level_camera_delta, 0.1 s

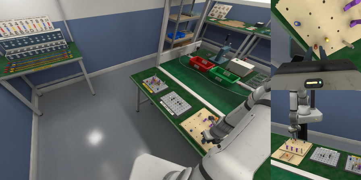R 456 747 258, 0 100 -1, 100 0 1, 23. Base. Camera 1551, 0 72 70, 100 0 0

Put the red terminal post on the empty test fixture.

R500504500500500500501 B500500500
